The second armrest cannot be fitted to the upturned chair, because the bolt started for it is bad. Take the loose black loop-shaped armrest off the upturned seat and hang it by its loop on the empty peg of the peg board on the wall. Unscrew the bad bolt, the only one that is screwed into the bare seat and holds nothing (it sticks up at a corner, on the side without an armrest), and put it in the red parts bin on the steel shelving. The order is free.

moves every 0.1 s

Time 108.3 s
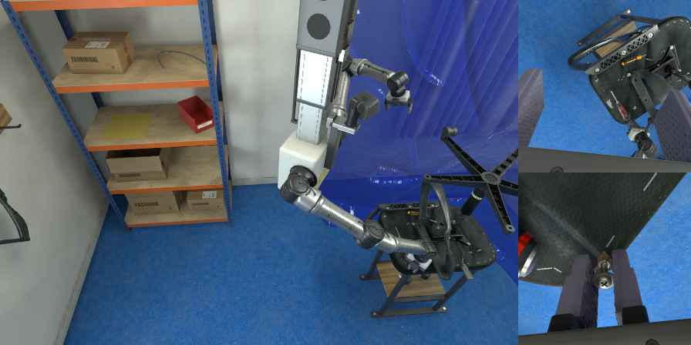C546 R691877449500600500577500436016e617797447 L677742597533594507579476443094e616713660

R500500501500445500500
R499500501500445500500
R499500501500445500500
R499500500500445500500
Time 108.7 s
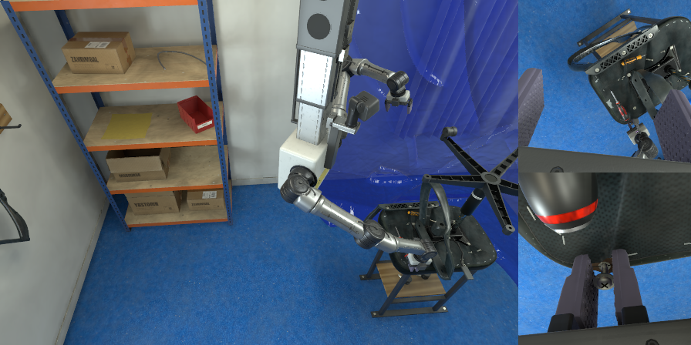C546 R691877449500600500599500514016e617797446 L677741597533594507579476443094e616713660

R499500500500445500500
R499500500500445500500
R499500500500445501510
R499500499500445500508
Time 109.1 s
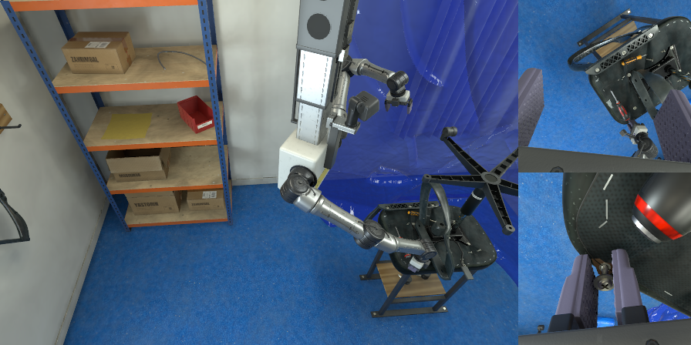C546 R691877449500600500556500583016e617797447 L677742597533594507579476443094e615713660

R500500499500449500500
R500500499499468500500
R500500500499488500500
R500500500500498500500
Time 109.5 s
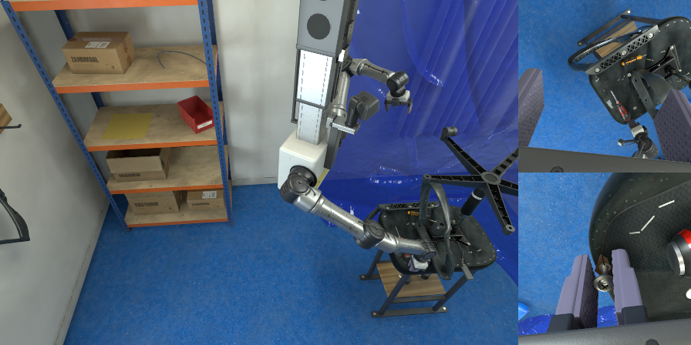C546 R691877449500600500510500600016e617797446 L677742597533594507579476443094e616713660

hold
hold
hold
hold
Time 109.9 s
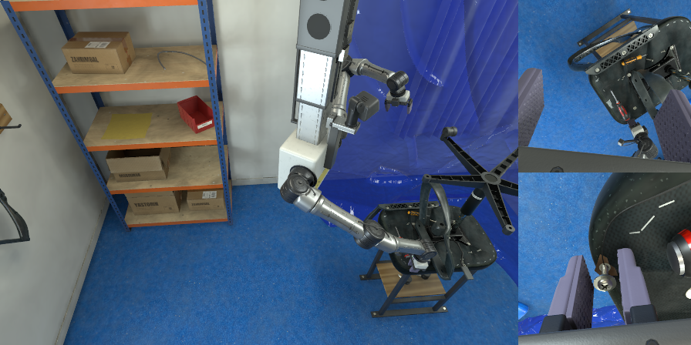C546 R691877449500600500510500600024e617797446 L677742597533594507579476443094e616713660

R500500500500523500500
R500500500500546500500
R500500500500554500500
R500500500500555500500
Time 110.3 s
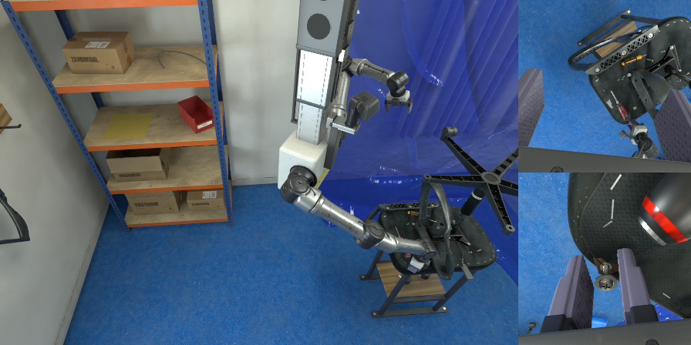C546 R691877449500600500560500580024e617797446 L677742597533594507579476443094e616713660

R500500500500555500500
R500500500500555500500
R500500500500555500500
R500500500500555500500
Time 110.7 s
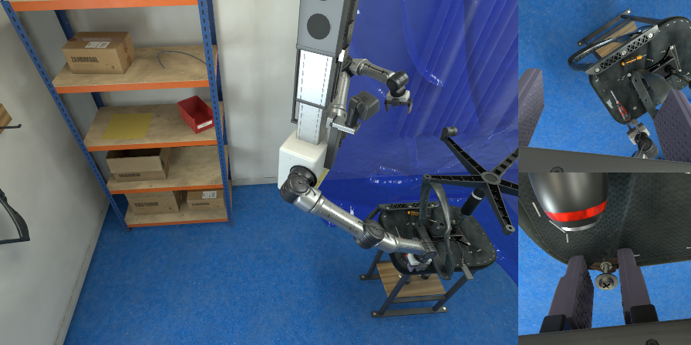C546 R691877449500600500600500499024e617797447 L677742597533594507579476443094e616713660

R500500500500555500500
R500500500500555500500
R500500500500555500500
R500500500500554500500
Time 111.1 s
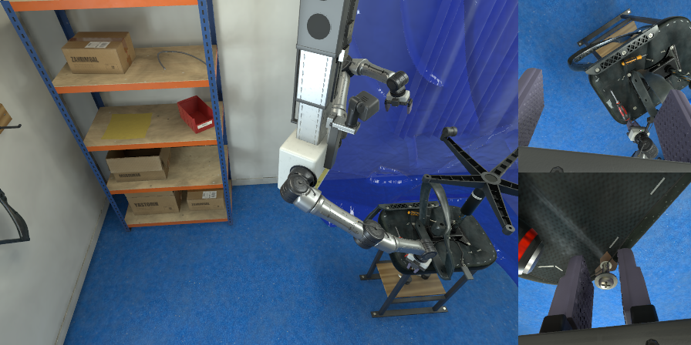C546 R691877449500600500566500425024e616797447 L677742597533594507579476443094e616713660

R500500500500555500500
R500500500500555500500
R500500500500555500500
R500500500500555500500
